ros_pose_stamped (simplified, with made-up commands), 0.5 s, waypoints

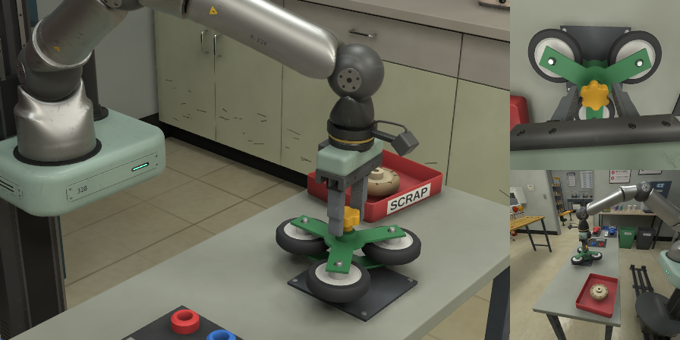R 675 62 104, 0 0 -100, 11 -99 0, 50. Camera 1283 -805 662, -61 67 -42, 74 67 0
pose: {position: {x: 0.6750, y: 0.0620, z: 0.1039}, orientation: {x: 0.998, y: 0.055, z: 0.000, w: 0.002}}
gripper: {position: 0.0498}

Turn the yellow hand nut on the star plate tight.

pose: {position: {x: 0.6751, y: 0.0619, z: 0.1040}, orientation: {x: 0.999, y: 0.050, z: -0.003, w: -0.002}}
gripper: {position: 0.0023}
